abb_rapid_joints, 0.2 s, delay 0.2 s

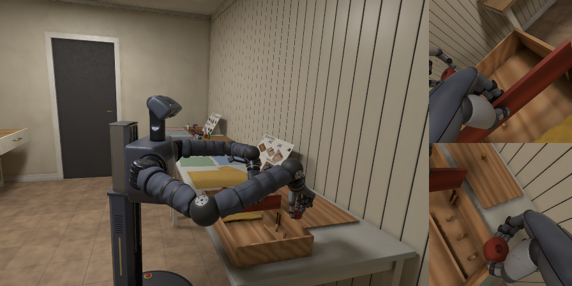R joints 82 40 -59 71 90 -78 -23, 654 -221 163, 0 0 -100, 63 78 0, 37, tips 16 21 124, 24 73 125, 6 72 124, -10 43 56, -22 42 51. L joints 89 20 -80 94 93 -59 -5, 496 -85 131, 0 -6 -100, -20 98 -5, 2, tips 16 -38 124, 21 -56 125, 4 -54 125, -12 -52 122, -27 -50 108. Torso joints 573. Base. Camera 414 -1128 605, -8 97 -21, 99 9 4
T_ROB_R: MoveAbsJ [82.1,40.1,-59.3,71.5,89.7,-77.9,-23.2], vmax, fine, tool0;
T_ROB_R: g_MoveTo 37.1;
T_ROB_R: Set_thumb [15.7,20.5,124.3];
T_ROB_R: Set_index [23.6,72.8,125.2];
T_ROB_R: Set_middle [6.1,72.4,124.4];
T_ROB_R: Set_ring [-9.9,43.4,55.7];
T_ROB_R: Set_little [-21.9,42.0,51.0];
T_ROB_L: MoveAbsJ [88.8,20.1,-80.4,94.4,93.4,-59.4,-4.6], vmax, fine, tool0;
T_ROB_L: g_MoveTo 1.8;
T_ROB_L: Set_thumb [15.6,-38.1,124.2];
T_ROB_L: Set_index [21.1,-55.8,125.5];
T_ROB_L: Set_middle [4.3,-54.0,125.3];
T_ROB_L: Set_ring [-11.9,-52.0,121.6];
T_ROB_L: Set_little [-27.3,-49.6,108.3];
Set_torso [573.2];
Set_base [0.0,0.0,0.0];

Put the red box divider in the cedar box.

T_ROB_R: g_MoveTo 22.4;
T_ROB_R: Set_thumb [16.3,33.6,121.8];
T_ROB_R: Set_index [22.9,66.7,124.2];
T_ROB_R: Set_middle [5.3,65.4,122.4];
T_ROB_R: Set_ring [-10.1,43.7,55.5];
T_ROB_R: Set_little [-21.4,41.7,51.2];
T_ROB_L: MoveAbsJ [87.6,20.2,-80.5,94.1,93.3,-58.7,-5.0], vmax, fine, tool0;
T_ROB_L: g_MoveTo 0.0;
T_ROB_L: Set_thumb [17.5,-69.2,109.2];
T_ROB_L: Set_index [19.2,-31.8,113.5];
T_ROB_L: Set_middle [4.7,-47.6,122.3];
T_ROB_L: Set_ring [-11.7,-49.4,120.6];
T_ROB_L: Set_little [-26.1,-48.4,107.9];
